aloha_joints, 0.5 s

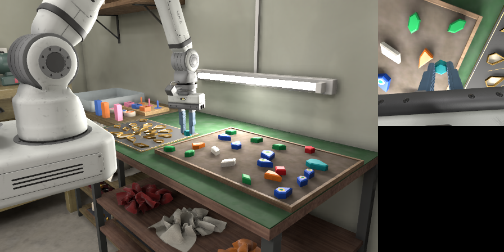R joints -13 35 124 -1 21 -16, 479 93 68, 0 -1 -100, -50 87 -1, 21. Torso joints 508. Base. Camera -53 -733 355, 53 81 -27, 83 -55 -3
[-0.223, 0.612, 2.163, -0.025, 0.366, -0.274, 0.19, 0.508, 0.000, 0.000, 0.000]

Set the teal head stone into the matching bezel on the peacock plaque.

[-0.507, 0.629, 2.122, 0.003, 0.392, -0.086, 0.10, 0.508, 0.000, 0.000, 0.000]
